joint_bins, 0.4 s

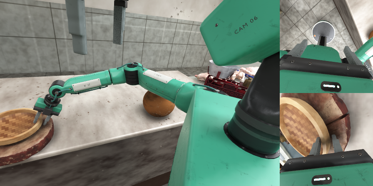R joints 88 28 -103 67 -83 46 -97, 807 -135 87, 37 35 -86, -62 -59 -51, 33. L joints 142 17 -84 94 -37 104 -93, 347 -9 573, 0 0 -100, 0 -100 0, 110. Torso joints 707. Camera 180 236 629, 27 -83 -48, -92 -37 12

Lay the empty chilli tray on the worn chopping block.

129 130 128 131 128 129 129 76 128 128 128 128 128 128 128 255 128
